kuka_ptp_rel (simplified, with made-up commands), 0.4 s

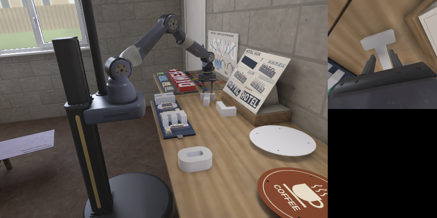R joints -20 63 61 0 56 -45, 600 198 74, 0 0 -100, 91 -41 0, 42. Torso joints 565. Base. Camera 151 -1136 540, 10 92 -38, 99 -14 -7

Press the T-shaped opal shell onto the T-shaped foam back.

PTP_REL {A1 -0.11, A2 0.38, A3 0.53, A4 -0.04, A5 -0.85, A6 -0.37}
